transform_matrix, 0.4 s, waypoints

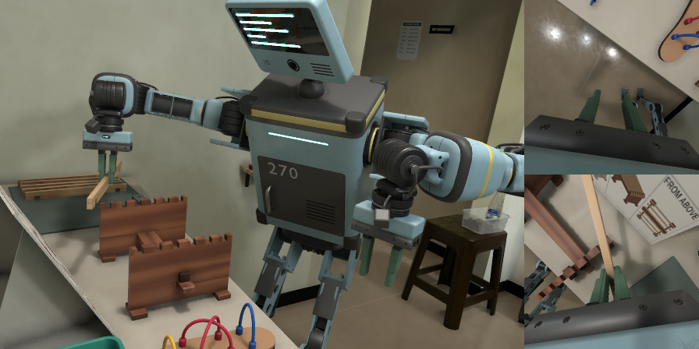R 451 -383 197, 11 8 -99, 55 -83 0, 11. L 483 314 182, 0 -1 -100, -20 -98 1, 39. Base. Camera 1231 426 546, -87 -42 -27, -46 88 10
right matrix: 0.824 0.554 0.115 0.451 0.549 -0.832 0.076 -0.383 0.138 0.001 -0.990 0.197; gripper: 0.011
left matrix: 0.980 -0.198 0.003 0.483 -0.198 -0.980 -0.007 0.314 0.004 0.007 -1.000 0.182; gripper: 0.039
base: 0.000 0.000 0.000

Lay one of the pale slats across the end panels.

right matrix: 0.547 0.834 0.078 0.538 0.826 -0.552 0.116 -0.250 0.140 0.001 -0.990 0.194; gripper: 0.000
left matrix: 0.980 -0.198 0.002 0.483 -0.198 -0.980 -0.008 0.314 0.003 0.008 -1.000 0.181
